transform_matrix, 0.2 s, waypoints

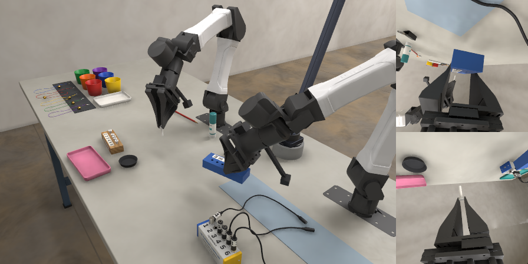R 379 -182 152, 64 41 -64, -48 87 8, 11. L 304 45 97, 25 -73 -64, 94 34 -2, 43. Camera 800 547 601, -53 -69 -49, -80 61 0
right matrix: -0.598 -0.479 0.643 0.379 -0.254 0.874 0.414 -0.182 -0.760 0.084 -0.644 0.152; gripper: 0.011
left matrix: -0.227 0.942 0.249 0.304 0.596 0.336 -0.729 0.045 -0.770 -0.017 -0.638 0.097; gripper: 0.043

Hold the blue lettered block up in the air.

right matrix: -0.520 -0.669 0.530 0.376 -0.368 0.736 0.568 -0.156 -0.770 0.100 -0.630 0.159; gripper: 0.001
left matrix: -0.220 0.944 0.244 0.300 0.592 0.328 -0.736 0.052 -0.775 -0.017 -0.632 0.099; gripper: 0.033
